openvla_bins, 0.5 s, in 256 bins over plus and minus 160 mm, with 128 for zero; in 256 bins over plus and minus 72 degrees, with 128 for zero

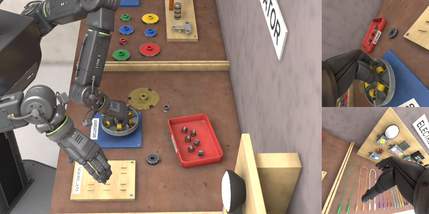R -168 139 1132, -2 71 70, 92 28 -27, 81, tips 13 -10 103, 18 89 104, 3 90 105, -11 90 102, -24 88 86. L -138 56 1612, -3 49 87, -100 1 -4, 8, tips 13 -25 104, 13 -53 105, 6 -38 53, -9 -36 47, -18 -35 43. Base. Camera 1235, 1 -71 -70

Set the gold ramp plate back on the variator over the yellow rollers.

128 128 128 128 128 128 255 128 128 128 128 128 128 128 128 128 128 128 128 128 128 128 131 92 102 127 131 130 39 128 130 128 128 127 128 128 129 134 128 129 132 128 129 131 128 128 128
